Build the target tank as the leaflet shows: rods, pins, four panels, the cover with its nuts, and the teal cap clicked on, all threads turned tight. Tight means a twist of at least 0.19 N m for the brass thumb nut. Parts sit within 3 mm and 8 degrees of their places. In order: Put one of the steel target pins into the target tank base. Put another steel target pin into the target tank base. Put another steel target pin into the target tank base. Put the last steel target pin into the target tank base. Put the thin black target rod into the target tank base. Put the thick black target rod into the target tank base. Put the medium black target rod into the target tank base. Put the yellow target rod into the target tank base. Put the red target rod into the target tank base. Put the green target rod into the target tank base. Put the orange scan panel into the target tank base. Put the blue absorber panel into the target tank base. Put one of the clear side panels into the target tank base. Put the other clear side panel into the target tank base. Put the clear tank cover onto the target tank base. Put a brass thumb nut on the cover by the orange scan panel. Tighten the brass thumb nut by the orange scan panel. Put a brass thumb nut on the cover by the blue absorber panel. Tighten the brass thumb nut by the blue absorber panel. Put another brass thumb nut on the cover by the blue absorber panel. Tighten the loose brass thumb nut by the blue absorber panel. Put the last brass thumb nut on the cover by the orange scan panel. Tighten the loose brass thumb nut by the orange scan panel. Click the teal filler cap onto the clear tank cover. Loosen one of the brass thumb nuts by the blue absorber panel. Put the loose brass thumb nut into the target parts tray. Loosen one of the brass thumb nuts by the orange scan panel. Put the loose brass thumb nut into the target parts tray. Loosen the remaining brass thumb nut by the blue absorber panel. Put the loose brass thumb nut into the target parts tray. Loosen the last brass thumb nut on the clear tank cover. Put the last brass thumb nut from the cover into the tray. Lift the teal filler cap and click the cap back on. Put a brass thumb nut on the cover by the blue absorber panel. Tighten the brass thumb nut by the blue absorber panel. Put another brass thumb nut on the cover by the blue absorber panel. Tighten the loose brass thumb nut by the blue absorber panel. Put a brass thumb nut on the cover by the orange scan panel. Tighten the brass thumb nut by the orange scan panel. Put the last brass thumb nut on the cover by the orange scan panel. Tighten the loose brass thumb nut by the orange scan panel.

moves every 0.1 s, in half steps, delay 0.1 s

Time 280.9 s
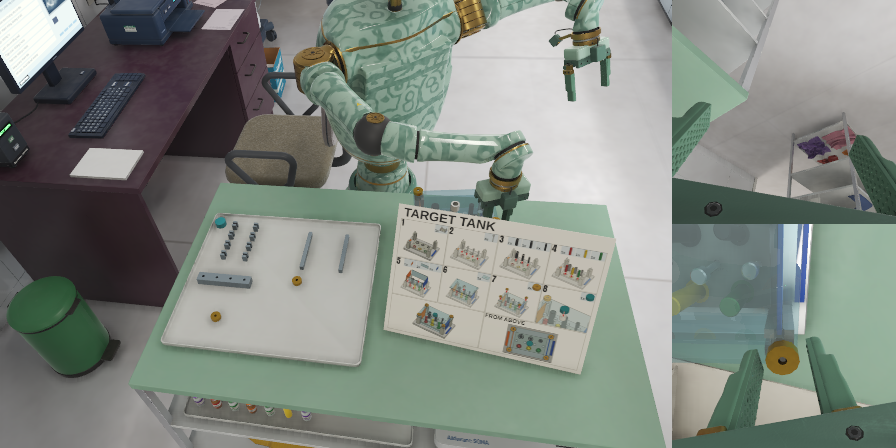C547 R576741466498600497595503532035e507681484 L651710550519592466587500549110e651675640

R500498500500390500500
R500500500500390500500
R499500502500390500500
R499500502498390499500
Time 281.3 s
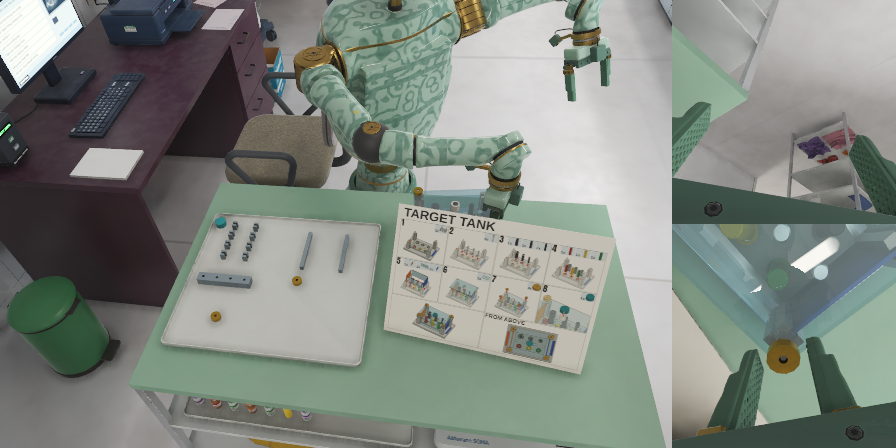C547 R576741466500600498540502592035e506686483 L651710550519592466587500549110e651675640

R499500502498388499500
R499498502499390502500
R501500503499390502500
R501500503500388500500
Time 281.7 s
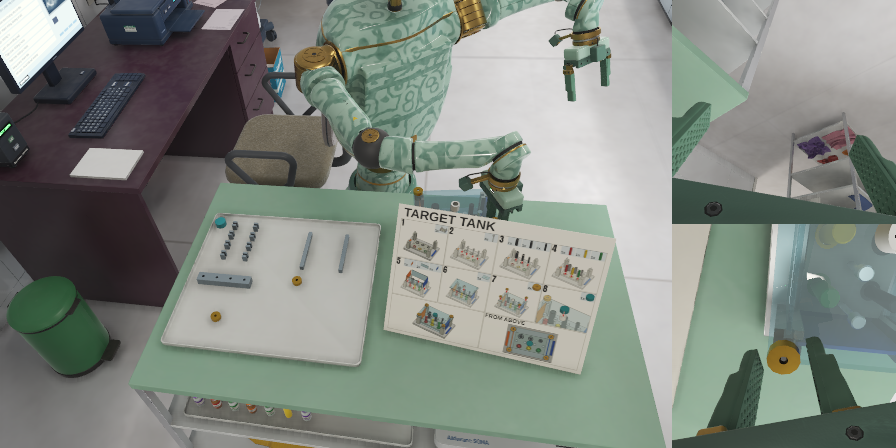C547 R576741466500600499460501591035e506690484 L651710550519592466587500549110e651675640

R500500500500388500500
R498498499500390500500
R499500502500390500500
R499500502500390500500
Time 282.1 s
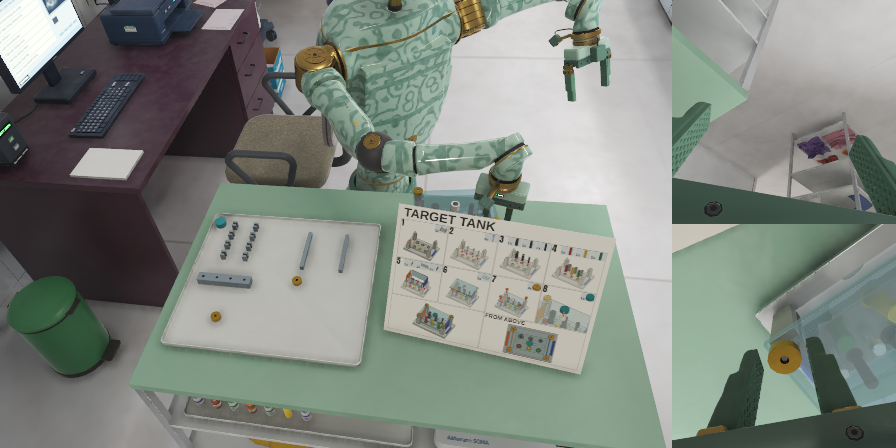C547 R576741466499600501405499531035e507694485 L651710550519592466587500549110e651675640

R497500501500390500500
R498498499498390499500
R499498502498390499500
R499498502500392500500
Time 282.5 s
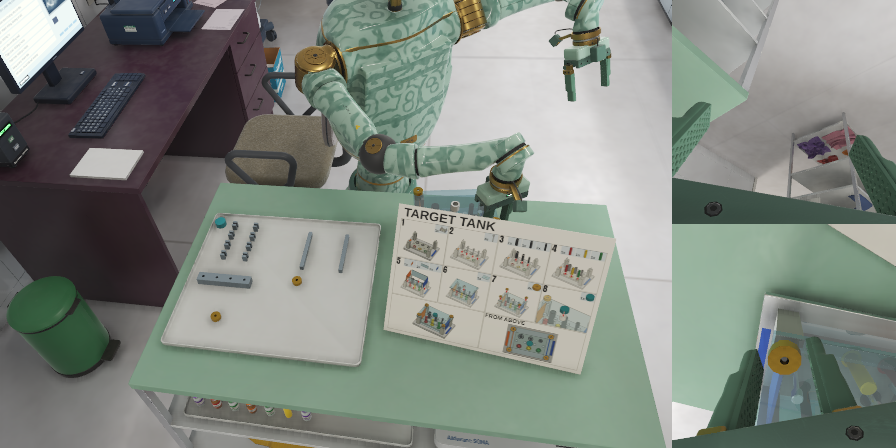C547 R576741467498600501413499451035e509697487 L651710550519592466587500549110e651675640

R498500499500398500500
R498500499500412500500
R500500500500424500500
R500500500500444500500
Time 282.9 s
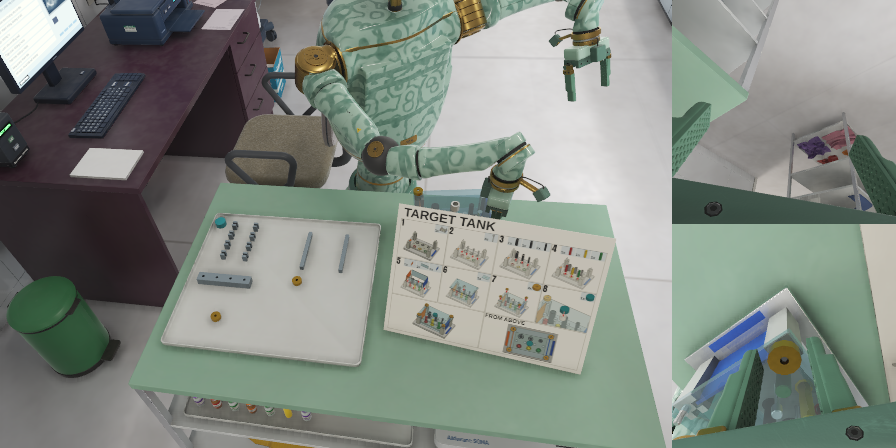C547 R576741466496600501467499406035e511700488 L651710550519592466587500549110e651675640

R499500502500462500500
R497498501500480500500
hold
R500498500
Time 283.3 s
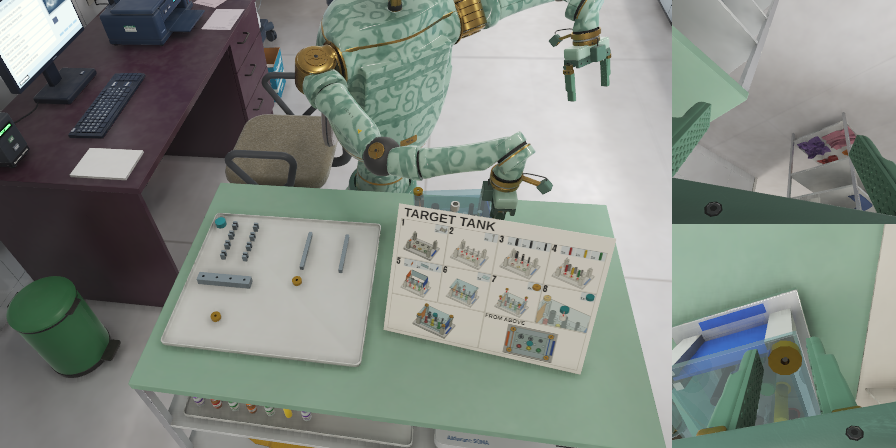C547 R576741467496600500491500400035e511701489 L651710550519592466587500549110e651675640

R500500500500500500465
hold
hold
hold
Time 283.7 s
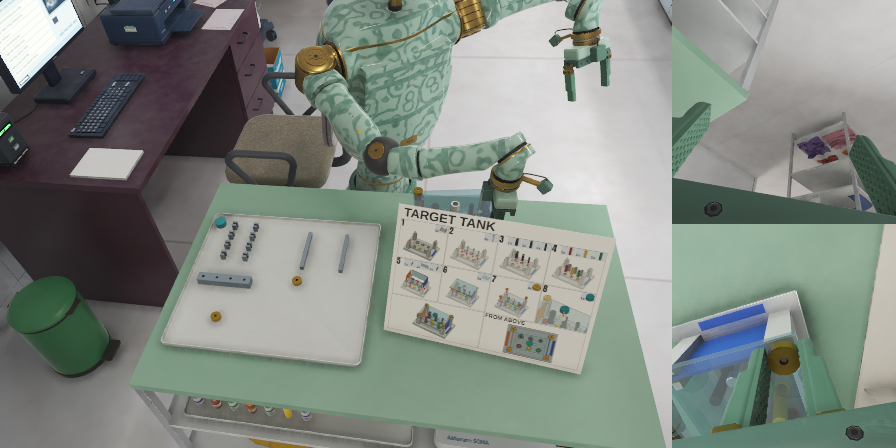C547 R576741466496600500491500400023e511701489 L651710550519592466587500549110e651675640

R499500502500508500500
R499500502500546500500
R500500500500584500500
R500500500500604500500
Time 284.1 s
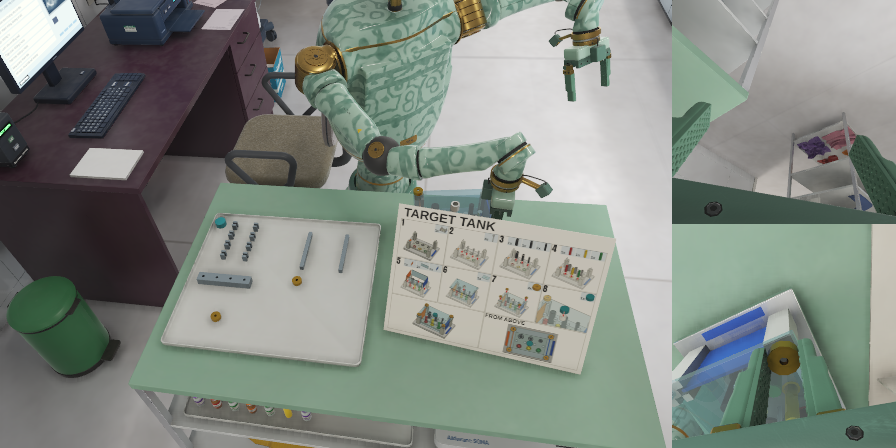C547 R576741466496600500469499405023e511700489 L651710550519592466587500549110e651675640

R500500500500608500500
R500500500500606500500
R500500500500608500500
R500498500498608499500
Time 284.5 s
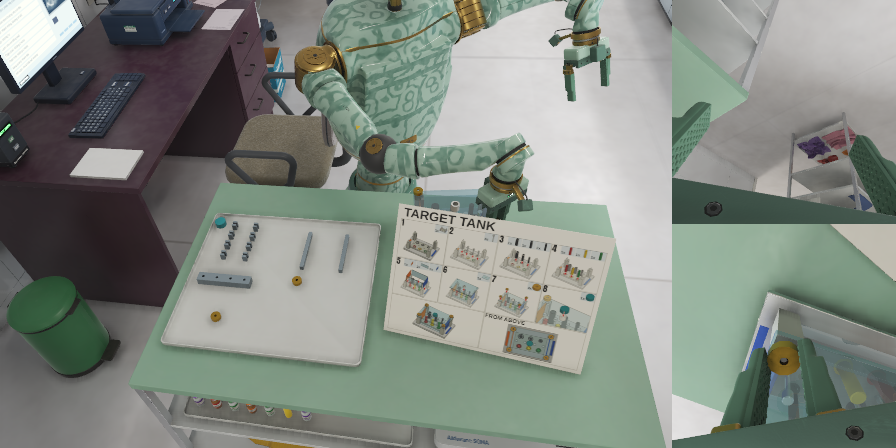C547 R576741466498600502410499456023e510697487 L651710550519592466587500549110e651675640

R500498500500608500500
R500498500500606500500
R500498500500608500500
R500498500500606500500
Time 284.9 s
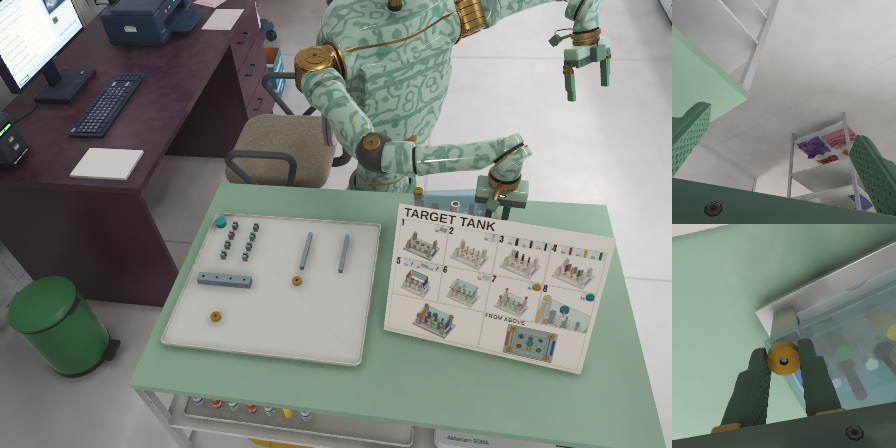C547 R576741466499600501406499535023e508695485 L651710550519592466587500549110e651675640

R499498502500608500500
R500498500500606500500
R500498500500608500500
R500498500500608500500
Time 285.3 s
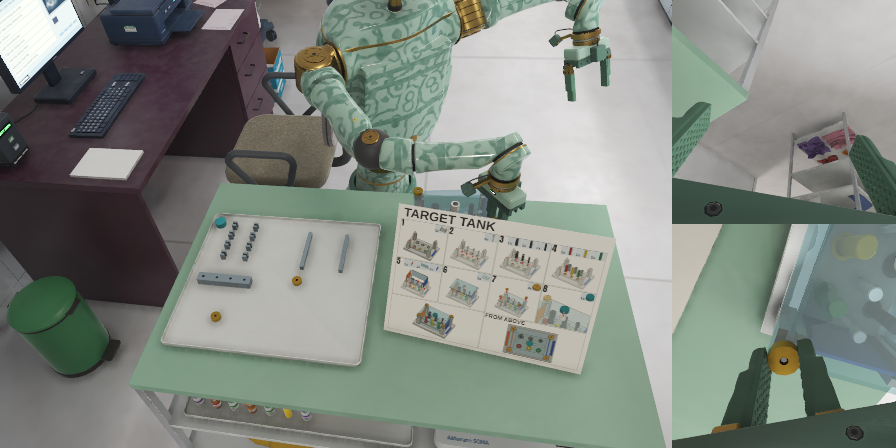C547 R576741466500600500460500591022e506691484 L651710550519592466587500549110e651675640

R499498502500608500500
R499498502498606499500
R499498502498608499500
R499498502500608500500e503472499
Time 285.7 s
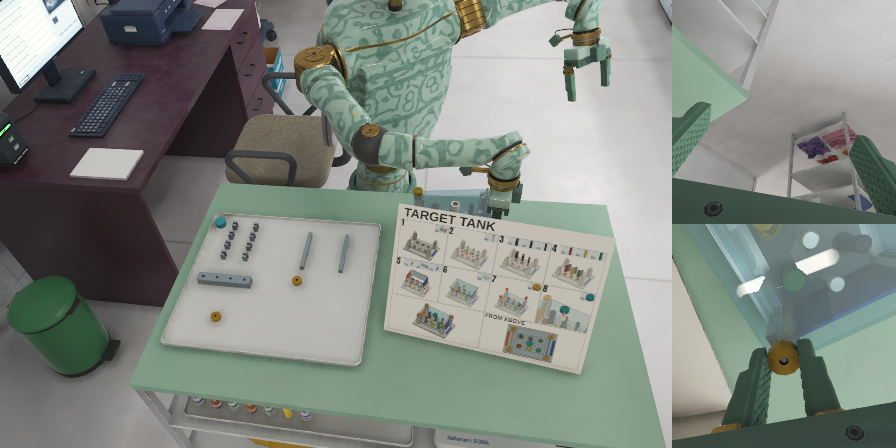C547 R576741466500600497538502592022e505687483 L651710550519592466587500549110e651675640

R499498502500608500500
R499498502500608500500
R499498502500606500500
R499498502500606500500
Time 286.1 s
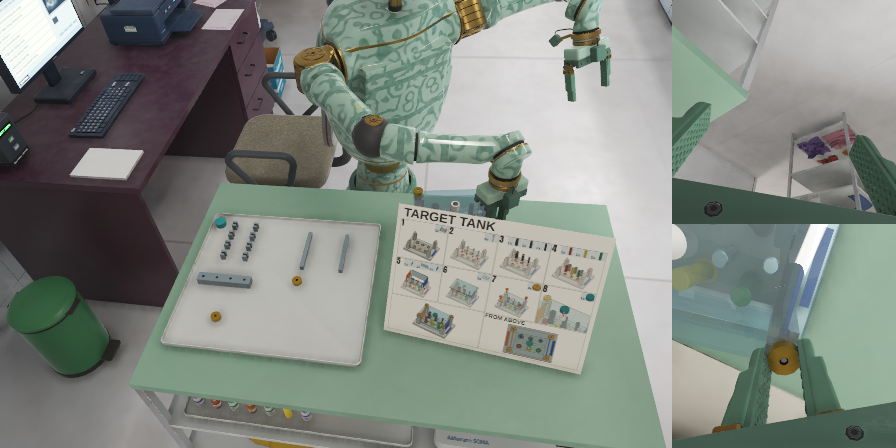C547 R576741466498600497593503536022e506682483 L651710550519592466587500549110e651675640

R499498502500606500500
R499498502500600500500
R499498502500588500500
R499498502500574500500
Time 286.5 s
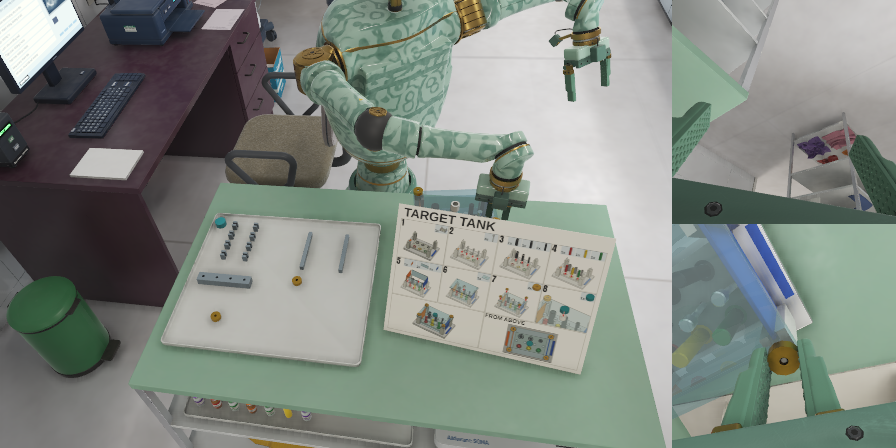C547 R576741466496600497592502462022e508677484 L651710550519592466587500549110e651675640

R499498502500556500500
R500498500500532500500
hold
hold
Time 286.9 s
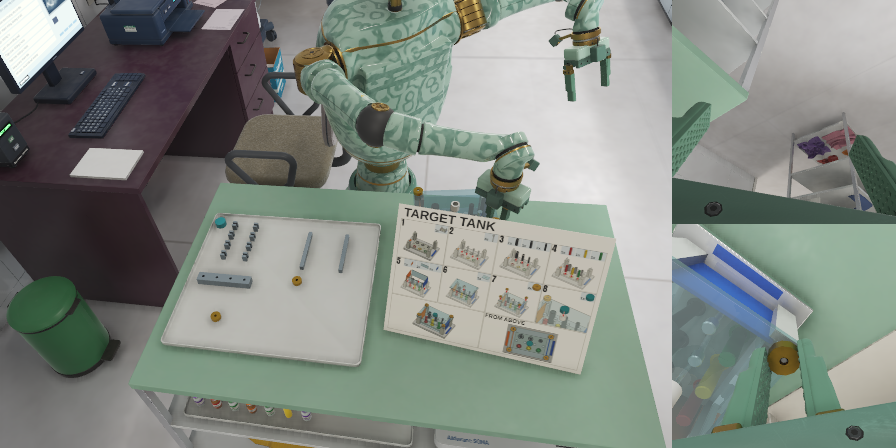C547 R576741466496600498574502433022e509675485 L651710550519592466587500549110e651675640

hold
R499498502498500499514
hold
R500498500500500500500
hold
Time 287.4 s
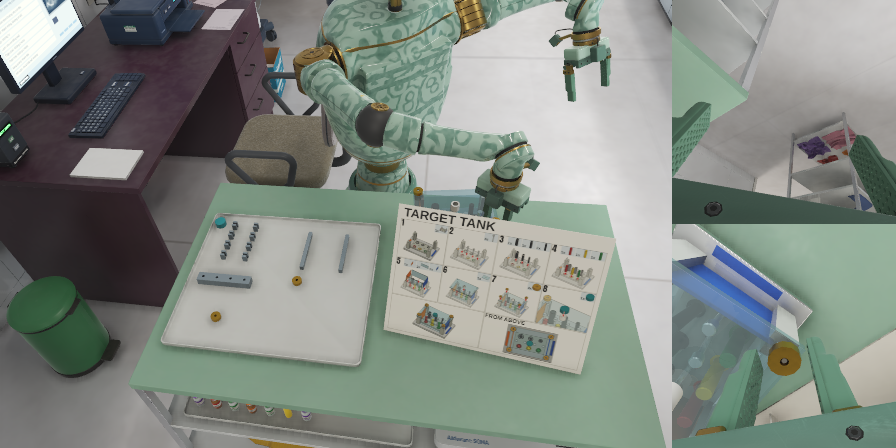C547 R576741466496600498574501433036e508675485 L651710550519592466587500549110e651675640

R499500502500474500500
R499500502500430500500
R500500500500400500500
R500500500500390500500
